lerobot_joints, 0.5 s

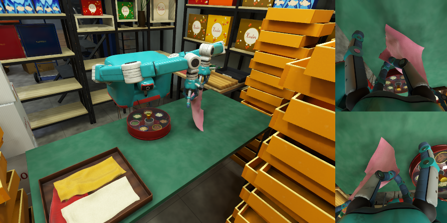R joints 112 17 -71 64 -77 92 40, 477 76 196, 5 10 -99, -84 -53 -10, 0, tips 0 5 119, 75 0 122, 0 17 120, -76 0 122. L joints 103 75 -69 119 -65 96 97, 382 242 210, 0 0 -100, 88 48 0, 0, tips 0 1 123, 75 0 122, 0 -8 127, -75 0 122. Torso joints 316. Base. Camera 1097 -560 648, -68 52 -52, 59 81 4
{"right_j1.pos": 112.0, "right_j2.pos": 16.6, "right_j3.pos": -70.9, "right_j4.pos": 64.2, "right_j5.pos": -77.3, "right_j6.pos": 91.5, "right_j7.pos": 40.1, "right_grip.pos": 0, "right_thumb_x.pos": 0.0, "right_thumb_y.pos": 4.7, "right_thumb_z.pos": 119.0, "right_index_x.pos": 75.4, "right_index_y.pos": 0.0, "right_index_z.pos": 121.8, "right_middle_x.pos": 0.0, "right_middle_y.pos": 16.6, "right_middle_z.pos": 120.1, "right_ring_x.pos": -75.6, "right_ring_y.pos": 0.0, "right_ring_z.pos": 122.0, "left_j1.pos": 102.9, "left_j2.pos": 74.6, "left_j3.pos": -68.9, "left_j4.pos": 118.7, "left_j5.pos": -65.0, "left_j6.pos": 96.4, "left_j7.pos": 97.2, "left_grip.pos": 0, "left_thumb_x.pos": 0.0, "left_thumb_y.pos": 0.9, "left_thumb_z.pos": 122.7, "left_index_x.pos": 75.2, "left_index_y.pos": 0.0, "left_index_z.pos": 122.2, "left_middle_x.pos": 0.0, "left_middle_y.pos": -8.5, "left_middle_z.pos": 127.4, "left_ring_x.pos": -75.2, "left_ring_y.pos": 0.0, "left_ring_z.pos": 121.8, "t1.pos": 316.4, "forward.pos": 0.0, "left.pos": 0.0, "turn_left.pos": 0.0}

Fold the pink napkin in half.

{"right_j1.pos": 114.1, "right_j2.pos": 18.5, "right_j3.pos": -69.7, "right_j4.pos": 66.9, "right_j5.pos": -75.3, "right_j6.pos": 92.2, "right_j7.pos": 51.1, "right_grip.pos": 0, "right_thumb_x.pos": 0.0, "right_thumb_y.pos": 22.9, "right_thumb_z.pos": 102.9, "right_index_x.pos": 75.1, "right_index_y.pos": 0.0, "right_index_z.pos": 122.0, "right_middle_x.pos": 0.0, "right_middle_y.pos": -11.5, "right_middle_z.pos": 100.4, "right_ring_x.pos": -75.6, "right_ring_y.pos": 0.0, "right_ring_z.pos": 122.0, "left_j1.pos": 103.6, "left_j2.pos": 74.3, "left_j3.pos": -67.0, "left_j4.pos": 111.7, "left_j5.pos": -65.0, "left_j6.pos": 101.1, "left_j7.pos": 82.9, "left_grip.pos": 0, "left_thumb_x.pos": 0.0, "left_thumb_y.pos": -25.7, "left_thumb_z.pos": 100.5, "left_index_x.pos": 76.1, "left_index_y.pos": 0.0, "left_index_z.pos": 121.8, "left_middle_x.pos": 0.0, "left_middle_y.pos": 36.5, "left_middle_z.pos": 84.5, "left_ring_x.pos": -75.6, "left_ring_y.pos": 0.0, "left_ring_z.pos": 121.6, "t1.pos": 316.4, "forward.pos": 0.2, "left.pos": 0.0, "turn_left.pos": 0.0}
